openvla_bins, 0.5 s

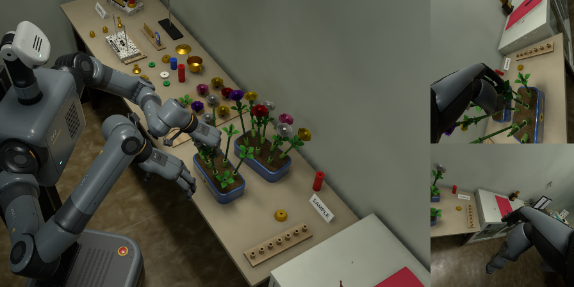R -119 103 1328, -1 65 76, 98 15 -12, 96, tips 17 -13 122, 29 106 123, 6 107 125, -18 107 121. L -16 25 1712, 10 46 88, -96 -19 20, 10, tips 16 -29 123, 25 -65 124, 6 -45 64, -14 -43 56. Base. Camera 2333, 1 -65 -76

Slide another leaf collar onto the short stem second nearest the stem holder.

128 128 128 128 128 128 255 128 128 128 128 128 128 128 128 128 128 128 128 131 139 150 133 125 128 0 128 128 128 128 128 128 128 128 128 128 128 128 128 128 128
